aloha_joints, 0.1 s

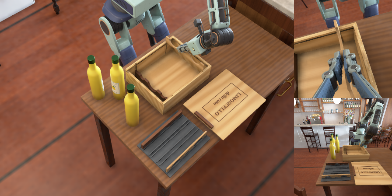R joints -12 48 -31 92 12 84 -23, 387 -83 134, -63 1 -77, 1 100 1, 5. Torso joints 367. Base. Camera 997 -876 1287, -39 37 -85, 68 73 1
[-0.212, 0.838, -0.539, 1.611, 0.213, 1.467, -0.393, 0.04, 0.367, 0.000, 0.000, 0.000]

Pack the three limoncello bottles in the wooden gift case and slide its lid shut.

[-0.212, 0.843, -0.537, 1.612, 0.215, 1.459, -0.392, 0.00, 0.367, 0.000, 0.000, 0.000]
